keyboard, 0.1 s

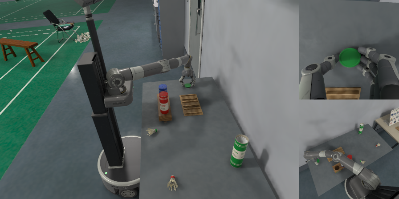R 281 1110 1720, 3 100 0, 100 -3 -1, 63, tips 0 -41 175, 30 34 177, 0 45 178, -30 35 177. Base. Camera 1133, -6 59 80, 100 9 0

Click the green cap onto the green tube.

> x15 thumb 0 -3 1 index 0 1 0 middle 0 1 0 ring 0 2 0
